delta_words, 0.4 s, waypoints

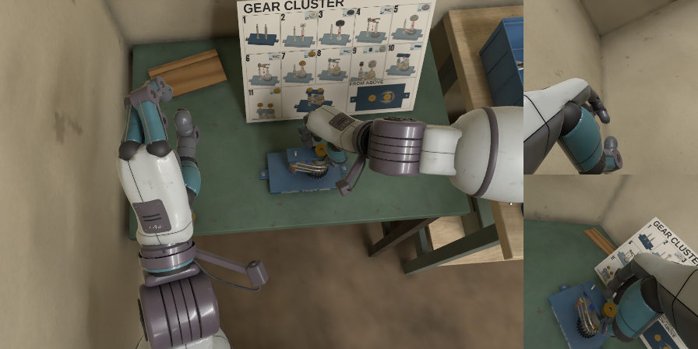R 120 853 351, 0 100 3, -59 -2 81, 35, tips 21 30 153, 34 85 155, 9 85 154. L -110 463 255, 2 15 99, 28 95 -15, 14, tips 24 -34 133, 26 -83 135, 9 -54 93. Camera 1849, -1 95 33, 100 1 0

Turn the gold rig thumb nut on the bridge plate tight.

R near 1 tipaway 0 close 1t500501500i500499500m500500500 L left 1 near 1 close 1t500500500i500501500m500500500
